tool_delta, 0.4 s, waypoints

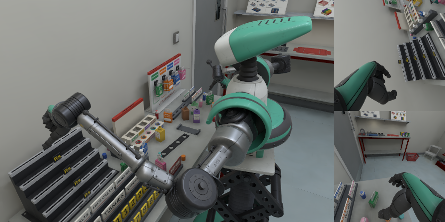R 302 695 1476, -26 86 44, 87 1 50, 84, tips 15 -3 124, 21 96 125, 4 96 126, -12 97 121, -27 95 107. L -352 425 581, -69 72 -4, 6 -1 -100, 24, tips 15 -20 124, 15 -74 126, 6 -43 74, -10 -40 66, -22 -39 59. Base. Camera 1675, -2 51 86, 100 3 0

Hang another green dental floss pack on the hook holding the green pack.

R492505540499499502500t500500500i500500500m500500500l499502500 L500499500500500500501t500500500i500500499m500499500r500500499l500500500 B500500500
